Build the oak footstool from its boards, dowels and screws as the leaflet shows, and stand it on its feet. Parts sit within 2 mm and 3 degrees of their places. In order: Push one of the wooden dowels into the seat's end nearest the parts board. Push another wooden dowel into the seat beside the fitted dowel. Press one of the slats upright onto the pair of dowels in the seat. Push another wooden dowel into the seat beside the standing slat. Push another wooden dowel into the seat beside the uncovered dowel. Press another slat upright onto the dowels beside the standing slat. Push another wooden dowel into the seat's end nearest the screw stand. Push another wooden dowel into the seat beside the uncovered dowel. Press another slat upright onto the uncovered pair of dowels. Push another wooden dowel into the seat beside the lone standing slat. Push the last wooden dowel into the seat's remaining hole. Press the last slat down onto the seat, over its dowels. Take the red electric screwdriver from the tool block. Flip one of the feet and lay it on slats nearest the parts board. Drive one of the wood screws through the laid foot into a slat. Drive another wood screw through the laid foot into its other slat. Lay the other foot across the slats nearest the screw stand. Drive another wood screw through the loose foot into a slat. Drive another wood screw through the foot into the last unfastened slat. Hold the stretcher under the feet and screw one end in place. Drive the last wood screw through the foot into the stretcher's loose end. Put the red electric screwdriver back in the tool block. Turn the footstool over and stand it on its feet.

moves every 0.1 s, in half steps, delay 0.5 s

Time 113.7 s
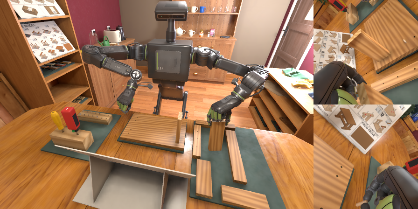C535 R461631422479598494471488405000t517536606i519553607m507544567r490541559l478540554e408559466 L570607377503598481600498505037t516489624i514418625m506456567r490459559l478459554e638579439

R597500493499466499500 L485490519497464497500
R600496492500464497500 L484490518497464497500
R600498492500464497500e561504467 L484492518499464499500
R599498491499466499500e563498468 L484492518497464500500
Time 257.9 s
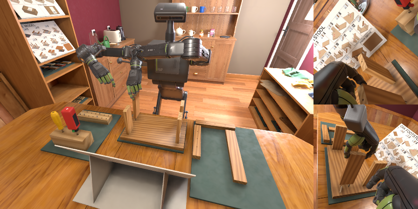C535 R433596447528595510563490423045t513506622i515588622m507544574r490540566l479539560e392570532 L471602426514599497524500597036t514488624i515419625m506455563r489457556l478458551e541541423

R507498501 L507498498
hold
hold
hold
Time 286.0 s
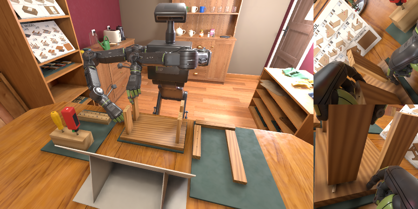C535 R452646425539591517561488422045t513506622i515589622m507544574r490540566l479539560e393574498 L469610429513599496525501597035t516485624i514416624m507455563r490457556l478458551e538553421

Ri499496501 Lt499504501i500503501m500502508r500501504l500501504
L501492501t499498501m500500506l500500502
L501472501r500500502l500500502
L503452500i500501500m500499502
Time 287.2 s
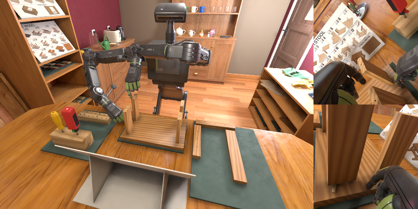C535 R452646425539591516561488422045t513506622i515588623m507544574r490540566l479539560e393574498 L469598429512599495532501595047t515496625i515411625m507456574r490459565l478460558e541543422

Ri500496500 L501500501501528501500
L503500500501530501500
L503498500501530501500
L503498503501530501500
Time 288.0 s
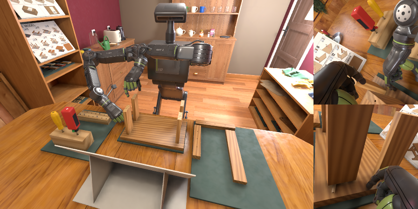C535 R452646425539591517561488422045t513506622i515588622m507544574r490540566l479539560e393574498 L469598429509599492570499571047t515496625i515411625m507456574r490460566l478461560e552546416

L504498501501528501500
Ri499496501 L504498501501528501500
L503500503503530500500
L501500501503530500500
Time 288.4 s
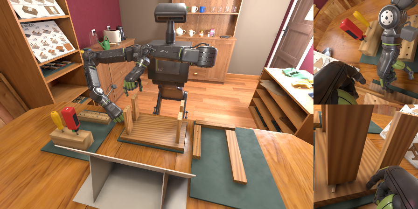C535 R452646425539591517561488422045t513506622i515588622m507544574r490540566l479539560e393574498 L470598429507599490584499554047t515496625i515411625m507456574r490460566l478461560e557549414

L503498500501528501500
L503498500501528501500
L503498500501530501500
L503500503501530501500
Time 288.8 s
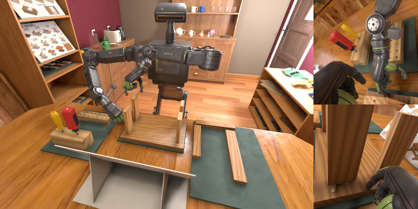C535 R452646425539591517561488422045t513506622i515588622m507544574r490540566l479539560e393574498 L470599429505599490594499534047t515496625i515411625m507456574r490460566l478461560e562552412

L503500503501528501500
Ri499496501 L503498500500528500500
L503498500500530500500
L503500500501528501500e501510499
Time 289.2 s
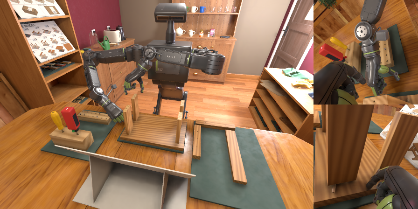C535 R452646425539591517561488422045t513506622i515588622m507544574r490540566l479539560e393574498 L470599429502600490599499512047t515496625i515411625m507456574r490460566l478461560e565555411

L503500500501526501500
L501498501501520501500
L503498503500510500500
hold
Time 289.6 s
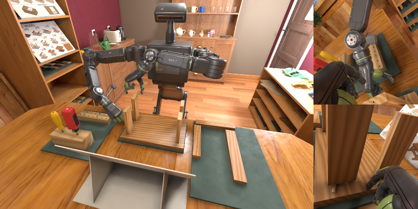C535 R452646425539591517561488422045t513506622i515588622m507544574r490540566l479539560e393574498 L470599429500600491600499490047t515496625i515411625m507456574r490460566l478461560e566559410

L501498501500500500500
hold
hold
Lt500502500i501497500m499500507r500500502
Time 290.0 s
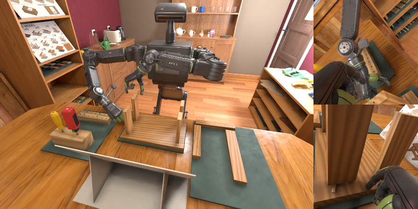C535 R452646425539591517561488422045t513506622i515588623m507544574r490540566l479539560e393574498 L470599429498600492597500476047t515496625i515411625m507456574r490460566l478461560e567561410

Lt500508500i503491500m498494526r500501519l501502508
Lt500513500i505487500m498469545r498486543l500496531
Ri499496500 Lt500513499i505488499m497445541r497449551l496469547
Lt500508498m499448522r497436533l491438533
Lm502472504r500456511l494441509
Lt500501500m501487500r501478499l497466493
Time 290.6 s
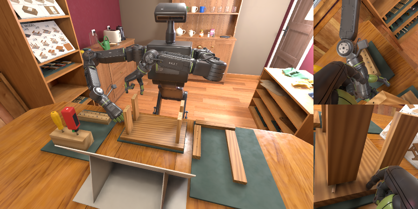C535 R452646425539591517561488422045t513506622i515588623m507544574r490540566l479539560e393574498 L470599429498600492597500476049t515497625i516409626m506456579r490460568l479461560e567561410

Lr500491499l500489494
Lm500496500
L503504500t500486501i500512500m500511499r500510499l501510505
L503516500t500489501l500511505
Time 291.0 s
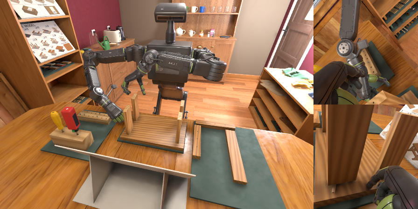C535 R452646425539591517561488422045t513506622i515588622m507544574r490540566l479539560e393574498 L470599429498600492597500476096t515512623i521396625m503402626r487407623l472416610e567561410

L503526500t500486501i500511500m500511500r500510499l500512504
L503528503t500488500i500511500m500512500r500512500l500512501
L503526503t500488500i500513500m500512500r500513500l500511500
L501526501t500489500i500511500m500512500r500513500l500504499
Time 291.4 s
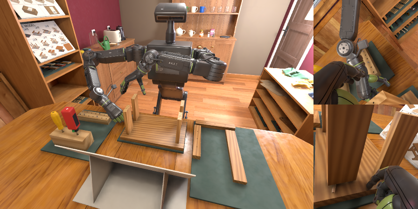C535 R452646425539591517561488422045t513506622i515588622m507544574r490540566l479539560e393574498 L470599429498600492597500476096t515511623i521396625m504394626r487394622l472399604e567561410

L501526501t500490500i500505500m500512500r500511500l500503500
L503526500t500497500i500505500m500505500r500505500
L503524500t500498500i500504500m500504500r500504500
L501524501t500498500i500502500m500501500l500501500
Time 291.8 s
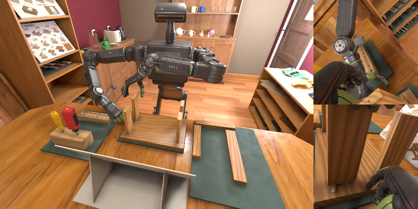C535 R452646425539591517561488422045t513506622i515588622m507544574r490540566l479539560e393574498 L470605429498600492597500476065t515493625i521414626m504412625r488411621l472418610e567565409

L501518501t501484497i500507499m500505499
Lt500494499i500504500m500502500
Lt500502500i500499500m500500501
Lt499507501m500499500
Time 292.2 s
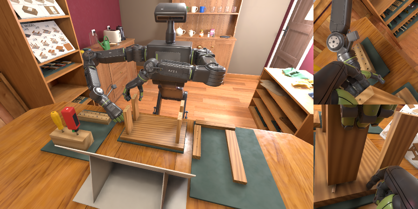C535 R452646425539591517561488422045t513506622i515588622m507544574r490540566l479539560e393574498 L470611429498600492597500476045t515484625i521424625m504423625r488423621l472422609e567568409

Lm500499500
Lt500496500i500505500m500505500r500505500l500505500
Ri498496501 Li500505500
Li500505500m500505500r500505500l500505500
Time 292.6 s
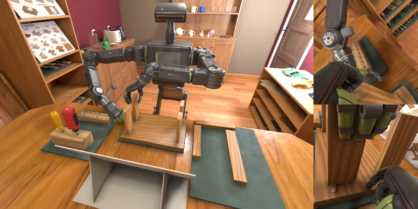C535 R452646425539591517561488422045t513506622i515588622m507544574r490540566l479539560e393574498 L470614429498600492597500476031t516475623i521429625m504427625r488425621l472423609e567570409

Lt500497500i500505500m500505500r500505500l500505500
Lt500497500i500505500m500505500r500505500l500505500
Ri499497501 Lt500497500i500505500m500505500r500505500l500505500
Lt500497500i500505500m500505500r500505500l500506500
